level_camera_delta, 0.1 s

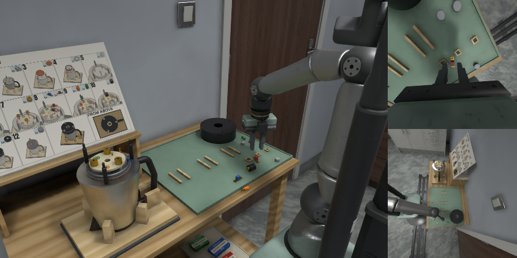R 228 556 957, 0 100 0, 99 0 14, 23. Base. Camera 620, 0 45 89, 100 0 0

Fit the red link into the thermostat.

R499510501500500500497 B500500500
